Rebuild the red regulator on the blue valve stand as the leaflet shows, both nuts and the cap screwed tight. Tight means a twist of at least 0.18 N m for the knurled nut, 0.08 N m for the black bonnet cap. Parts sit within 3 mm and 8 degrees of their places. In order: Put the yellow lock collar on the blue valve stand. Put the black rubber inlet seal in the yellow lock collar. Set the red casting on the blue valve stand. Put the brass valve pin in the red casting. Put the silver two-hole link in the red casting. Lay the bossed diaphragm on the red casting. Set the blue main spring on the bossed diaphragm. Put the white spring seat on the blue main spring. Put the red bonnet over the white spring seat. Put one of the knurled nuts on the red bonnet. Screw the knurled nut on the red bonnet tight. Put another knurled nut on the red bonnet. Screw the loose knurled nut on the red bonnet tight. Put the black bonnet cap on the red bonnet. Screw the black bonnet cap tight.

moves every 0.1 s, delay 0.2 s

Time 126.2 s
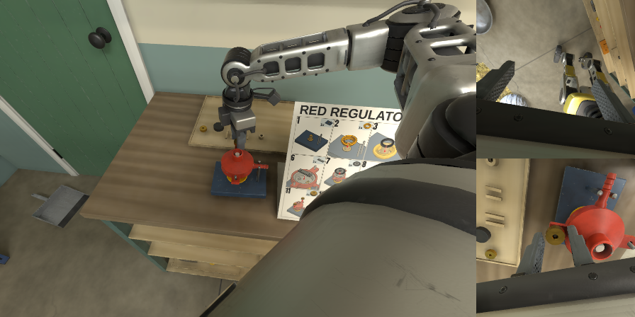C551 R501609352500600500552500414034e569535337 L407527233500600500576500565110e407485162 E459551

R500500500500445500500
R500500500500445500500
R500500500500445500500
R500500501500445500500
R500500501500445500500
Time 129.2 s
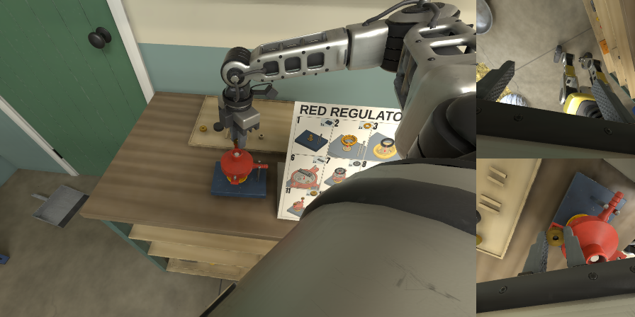C551 R501609352500600500548500412023e569535337 L407527233500600500576500565110e407485162 E459551

R499500500500555500500
R499500500500555500500
R500500500500555500500
R500500500500555500500e500500500
R500500500500555500500
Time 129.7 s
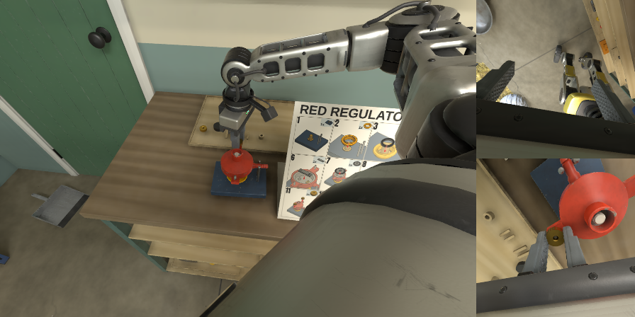C551 R501609352500600500451500413023e569536337 L407527233500600500576500565110e407485162 E459551

R500500500500555500500
R500500500500555500500
R500500500500555500500e500500500
R500500500500555500500
R500500500500555500500
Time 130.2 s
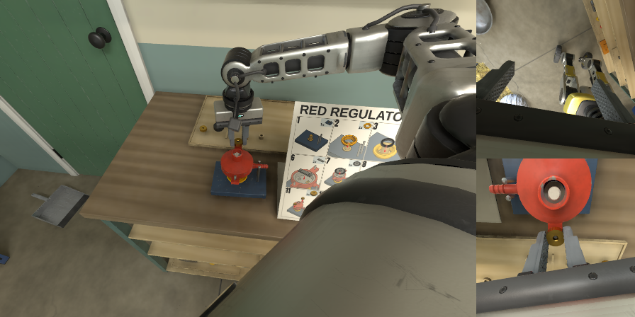C551 R501609352500600500400500496023e569537337 L407527233500600500576500565110e407485162 E459551

R500500500500555500500
R500500500500554500500
R500500500500547501500e500499500
R500500499500537501500
R499500499500523500500
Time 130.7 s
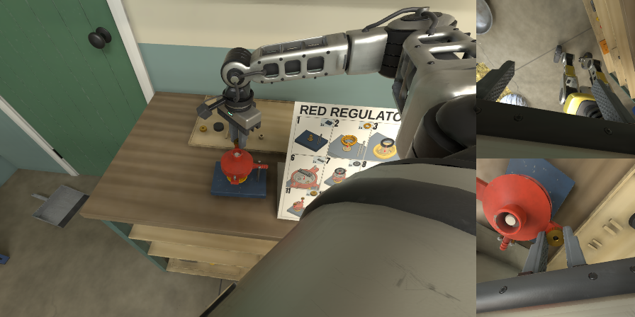C551 R501609352500600500441500581023e569538337 L407527233500600500576500565110e407485162 E459551

R499500499
hold
hold
R499500499500502501514
R499500499500502501511
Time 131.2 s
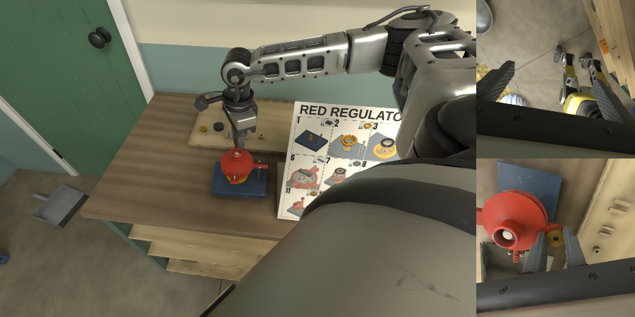C551 R501609352500600501464500593023e569537337 L407527233500600500576500565110e407485162 E459551

R501501498499501500500
hold
R501501500500496500500
R500501500500485499500
R500501500500472499500
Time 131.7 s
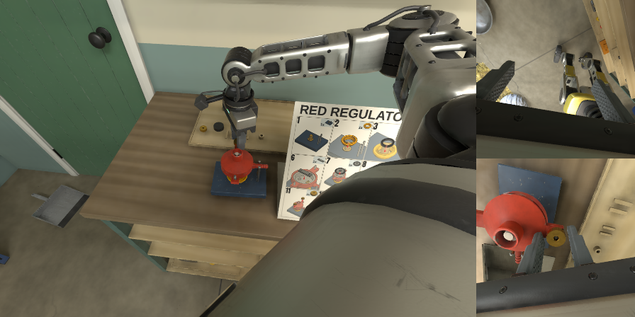C551 R501609352499600500464500593034e570537337 L407527233500600500576500565110e407485162 E459551

R500501500500460500500
R501500500500453500500
R500500500500450500500
R500500500500453500500e499495501
R500500500500462500500
